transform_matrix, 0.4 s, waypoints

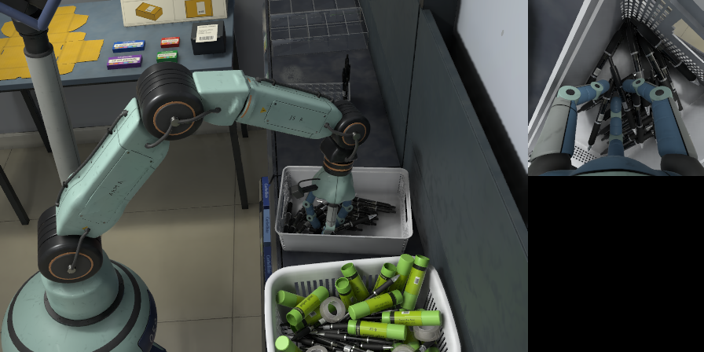R 482 106 29, -18 -17 -97, 0 98 -18, 23, tips 0 -20 147, 17 10 147, -17 10 147. Base. Camera 436 -744 1012, -6 72 -69, 100 1 -8
matrix: -0.984 0.003 -0.176 0.482 0.034 0.984 -0.173 0.106 0.173 -0.177 -0.969 0.029; gripper: 0.023; thumb: 0.000 -0.020 0.147; index: 0.017 0.010 0.147; middle: -0.017 0.010 0.147
base: 0.000 0.000 0.000

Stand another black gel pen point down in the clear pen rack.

matrix: -0.984 0.002 -0.176 0.486 0.033 0.984 -0.173 0.108 0.173 -0.176 -0.969 0.031; gripper: 0.022; thumb: 0.000 -0.019 0.147; index: 0.016 0.010 0.147; middle: -0.016 0.010 0.147
